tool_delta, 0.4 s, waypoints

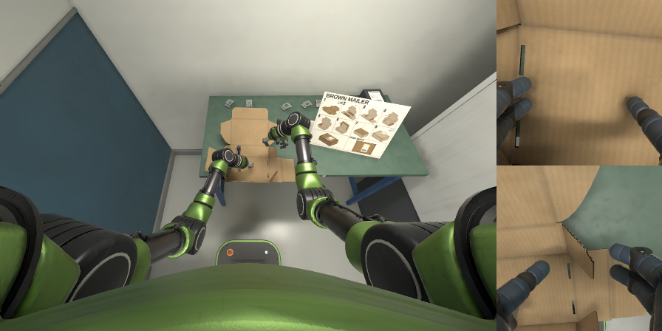R 141 796 550, 1 99 17, 100 0 -4, 59, tips 0 -38 145, 12 38 146, -12 38 147. L -47 892 471, -3 95 32, 100 4 -3, 93, tips 0 56 145, 12 -54 147, -12 -55 147. Base. Head 0 62. Camera 913, 0 88 47, 100 0 0

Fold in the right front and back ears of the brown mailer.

R502500540500500500491t500507500i500495500m500495500 L494500513498500500485t500500501i500500500m500510503 B500500500
